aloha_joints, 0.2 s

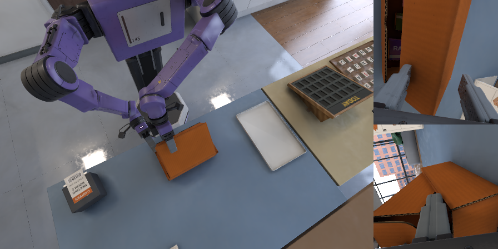R joints 110 19 14 124 -164 -95 95, 511 -184 92, 94 13 -31, -30 -5 -95, 0. L joints 112 -11 59 78 -72 -70 20, 539 -123 173, 49 0 -87, 87 -1 49, 70. Torso joints 785. Base. Camera 726 -174 835, -31 21 -93, 48 88 4
[1.960, -0.196, 1.022, 1.359, -1.255, -1.215, 0.353, 0.75, 1.922, 0.328, 0.249, 2.161, -2.860, -1.659, 1.651, 0.00, 0.785, 0.000, 0.000, 0.000]

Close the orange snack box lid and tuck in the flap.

[1.952, -0.208, 1.002, 1.350, -1.289, -1.193, 0.367, 0.74, 1.922, 0.325, 0.247, 2.159, -2.861, -1.641, 1.652, 0.00, 0.784, 0.000, 0.000, 0.000]
